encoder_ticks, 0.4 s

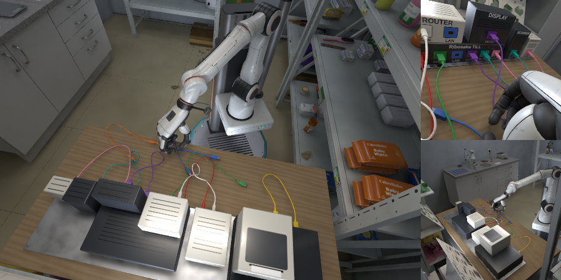R joints 59 -10 122 -2 35 4, 372 -417 43, 23 9 -97, 31 -95 -1, 4, tips 25 48 155, 26 85 156, 9 62 105, -14 57 94, -30 55 85. Torso joints 284. Base. Camera 854 -434 810, -54 18 -82, 24 97 5
2720,1934,3434,2029,2444,2088,4,25,48,155,26,85,156,9,62,105,-14,57,94,-30,55,85,284,0,0,2048

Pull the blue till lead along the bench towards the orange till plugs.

2700,1912,3467,1883,2431,2282,4,25,48,155,26,85,157,8,61,105,-14,57,94,-30,55,85,284,0,0,2048
